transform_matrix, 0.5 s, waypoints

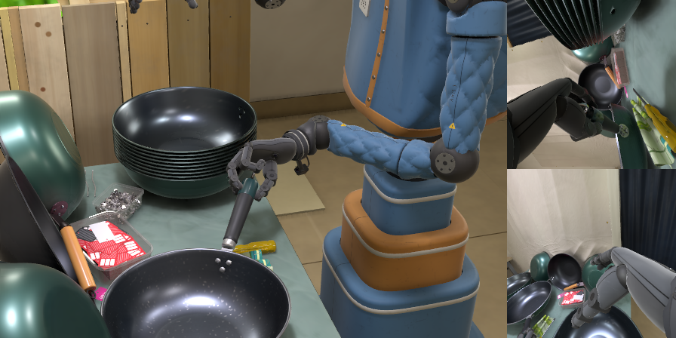R 551 -128 418, 6 76 -64, 99 4 14, 96, tips 17 -13 122, 29 106 123, 6 107 125, -18 107 121. L 456 195 134, 48 80 -35, -87 39 -32, 25, tips 17 -24 124, 25 -66 124, 6 -66 125, -13 -40 65. Camera 828 1543 1008, -24 -83 -51, -96 27 1
right matrix: -0.139 0.989 0.060 0.551 0.643 0.043 0.765 -0.128 0.753 0.145 -0.641 0.418; gripper: 0.096; thumb: 0.017 -0.013 0.122; index: 0.029 0.106 0.123; middle: 0.006 0.107 0.125; ring: -0.018 0.107 0.121
left matrix: 0.120 -0.866 0.485 0.456 -0.453 0.387 0.803 0.195 -0.883 -0.316 -0.346 0.134; gripper: 0.025; thumb: 0.017 -0.024 0.124; index: 0.025 -0.066 0.124; middle: 0.006 -0.066 0.125; ring: -0.013 -0.040 0.065

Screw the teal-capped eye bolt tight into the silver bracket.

right matrix: -0.139 0.988 0.061 0.551 0.643 0.043 0.765 -0.128 0.753 0.146 -0.641 0.418
left matrix: -0.263 -0.834 0.486 0.455 -0.243 0.544 0.803 0.195 -0.934 0.094 -0.346 0.135; gripper: 0.009; thumb: 0.021 -0.063 0.107; index: 0.024 -0.047 0.117; middle: 0.006 -0.046 0.116; ring: -0.013 -0.040 0.059
